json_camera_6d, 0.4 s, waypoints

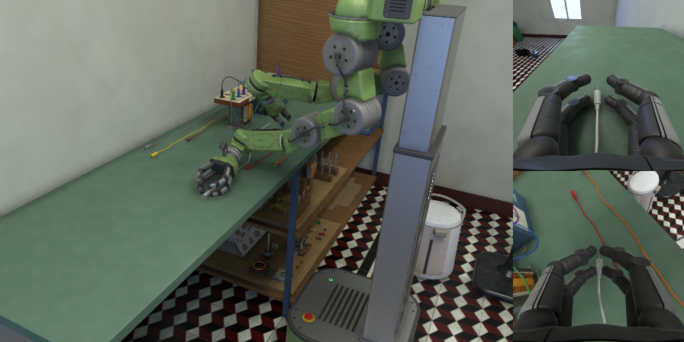R 105 -209 1915, 39 43 81, 56 59 -58, 3, tips 18 -10 147, 18 10 147, -18 12 147, -18 -11 147. L -157 53 1500, -45 62 -64, -89 -23 40, 22, tips 18 19 147, 18 -19 147, -18 -20 146, -18 18 147. Base. Camera 742, 3 -90 -44
{"right": {"position": [0.105, -0.209, 1.915], "rotation": [0.732, -0.681, 0.008, 0.557, 0.592, -0.582], "gripper": 0.003, "thumb": [0.018, -0.010, 0.147], "index": [0.018, 0.010, 0.147], "middle": [-0.018, 0.012, 0.147], "ring": [-0.018, -0.011, 0.147]}, "left": {"position": [-0.157, 0.053, 1.500], "rotation": [-0.103, -0.747, -0.656, -0.888, -0.228, 0.399], "gripper": 0.022, "thumb": [0.018, 0.019, 0.147], "index": [0.018, -0.019, 0.147], "middle": [-0.018, -0.020, 0.146], "ring": [-0.018, 0.018, 0.147]}, "base": [0.000, 0.000, 0.000]}

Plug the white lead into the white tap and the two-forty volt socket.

{"right": {"position": [0.105, -0.208, 1.915], "rotation": [0.732, -0.681, 0.008, 0.557, 0.592, -0.582], "gripper": 0.003, "thumb": [0.018, -0.009, 0.147], "index": [0.018, 0.010, 0.147], "middle": [-0.018, -0.005, 0.140], "ring": [-0.018, 0.004, 0.140]}, "left": {"position": [-0.155, 0.056, 1.501], "rotation": [-0.108, -0.744, -0.659, -0.888, -0.226, 0.400], "gripper": 0.012, "thumb": [0.018, 0.014, 0.147], "index": [0.018, -0.014, 0.147], "middle": [-0.018, -0.015, 0.146], "ring": [-0.018, 0.013, 0.147]}, "base": [0.000, 0.000, 0.000]}
